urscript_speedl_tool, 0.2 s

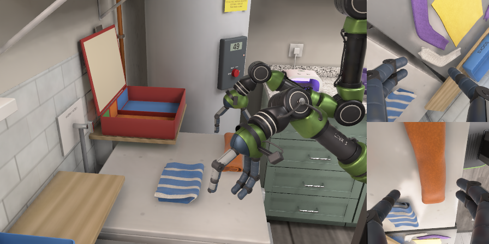R 187 531 1066, -7 96 -26, 98 2 -20, 96, tips 0 -57 145, 12 56 147, -12 56 147. L 101 434 584, -40 88 -26, -74 -47 -47, 69, tips 0 43 145, 12 -42 147, -12 -43 147. Base. Camera 628, 0 42 91, 100 -1 0

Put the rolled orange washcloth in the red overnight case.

speedl(in_tool([0.016, 0.020, 0.056, -0.07, -0.01, -0.03]), a=5) # right
rq_move(57) # right
set_thumb([0.000, 0.000, 0.000]) # right
set_index([0.000, 0.000, 0.000]) # right
set_middle([0.000, 0.000, 0.000]) # right
speedl(in_tool([0.000, 0.000, 0.000, 0.00, 0.00, 0.00]), a=5) # left
rq_move(115) # left
set_thumb([0.000, 0.000, 0.000]) # left
set_index([0.000, 0.000, 0.000]) # left
set_middle([0.000, 0.000, 0.000]) # left
set_base([0.000, 0.000, 0.00])
